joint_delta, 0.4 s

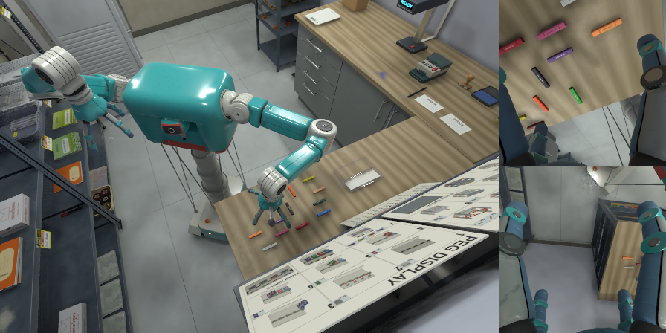R joints 129 32 -64 68 126 -116 -13, 353 -25 500, 0 0 -100, 0 100 0, 126, tips 0 -73 123, 72 0 123, 0 72 123, -72 0 123. L joints 20 85 -7 114 -84 101 2, 347 451 169, -3 -8 -100, 86 -50 2, 126, tips 0 73 123, 96 0 108, 0 -73 123, -96 0 108. Torso joints 518. Base. Camera 721 554 1027, -52 -21 -83, -26 96 -8

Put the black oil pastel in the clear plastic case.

R493503502515498508507500 L350491613543452481583500t500500500i500500500r500500500 T507 B500500500
